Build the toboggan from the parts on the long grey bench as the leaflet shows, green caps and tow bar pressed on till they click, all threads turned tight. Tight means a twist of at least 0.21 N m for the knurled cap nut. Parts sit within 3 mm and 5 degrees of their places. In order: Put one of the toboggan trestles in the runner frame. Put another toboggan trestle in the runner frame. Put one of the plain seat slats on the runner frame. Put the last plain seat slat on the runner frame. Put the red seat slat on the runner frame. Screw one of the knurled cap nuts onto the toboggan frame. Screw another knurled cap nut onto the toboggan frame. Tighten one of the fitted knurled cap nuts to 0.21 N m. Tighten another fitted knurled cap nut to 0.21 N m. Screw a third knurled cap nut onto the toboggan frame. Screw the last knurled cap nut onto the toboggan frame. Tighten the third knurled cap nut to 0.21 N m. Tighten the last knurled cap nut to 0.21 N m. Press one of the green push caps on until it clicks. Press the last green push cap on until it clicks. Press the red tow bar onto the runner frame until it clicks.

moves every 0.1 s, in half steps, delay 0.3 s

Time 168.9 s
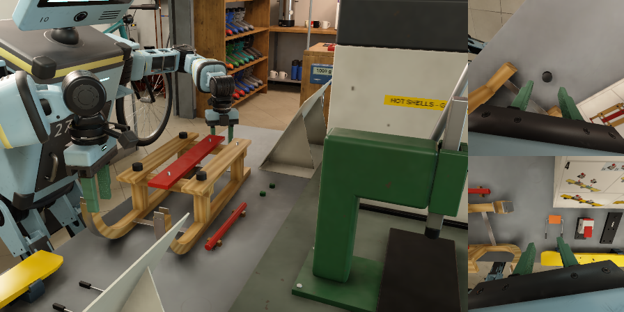C522 R436601429501600500485500401043e364561405 L488638610499600500596500527050e448570673

hold
hold
L502520499
L503540501499500498500
L503550501
L504552502
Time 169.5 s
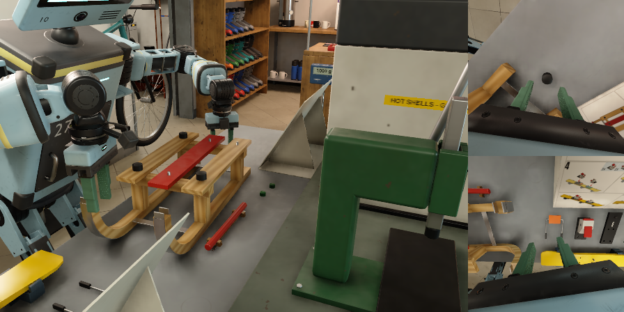C522 R436601429501600500485500401043e364561405 L488640610500600500596500527050e448571673

L501546502
L500536500
L500518500
L498506501
hold
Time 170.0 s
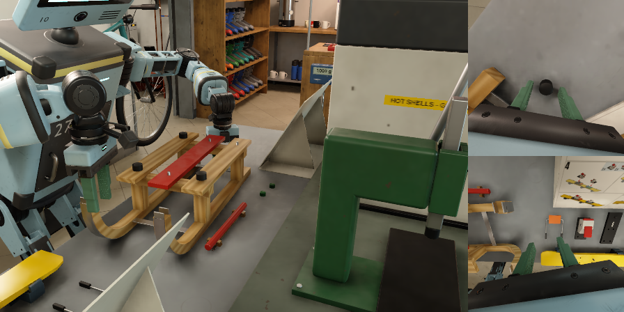C522 R436601429501600500485500401043e364561405 L489653610500600500596500527050e450574671

L500500500
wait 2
R500500500500500500503 L500500500500500500460
L500500500500500500460
L500500500500500500460
L500500500500500500469
